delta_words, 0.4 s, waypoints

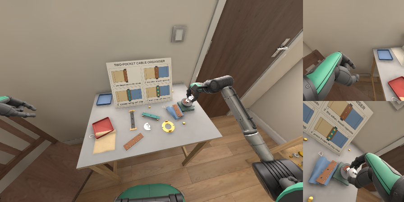R 244 426 446, -2 100 6, -20 -6 98, 25, tips 14 25 124, 24 64 126, 6 66 125, -10 43 56, -22 42 51. L -509 344 270, 36 89 28, 56 3 -83, 11, tips 15 -28 125, 15 -65 126, 7 -44 74, -10 -40 66, -21 -39 59. Base. Camera 544, 1 71 70, 100 -1 0

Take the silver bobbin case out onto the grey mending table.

R left 5 near 96 tipaway 0 close 15t502518495i499491497m500491497r500500500l500500500 L right 0 close 1t500500500i500500500m500500499r500500500l500500500 B500500500
